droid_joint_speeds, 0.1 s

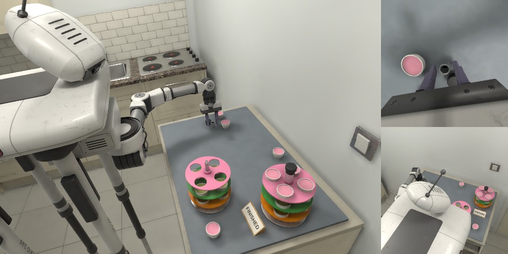R joints -85 89 92 78 80 89 97, 660 394 45, 1 -19 -98, -100 0 0, 40. Torso joints 687. Base. Camera 363 -662 808, 13 81 -58, 97 -23 -11

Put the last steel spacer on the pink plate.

[0.00, -0.02, 0.01, 0.00, 0.01, -0.02, 0.01, 1.00, 0.000, 0.000, 0.000, 0.00]
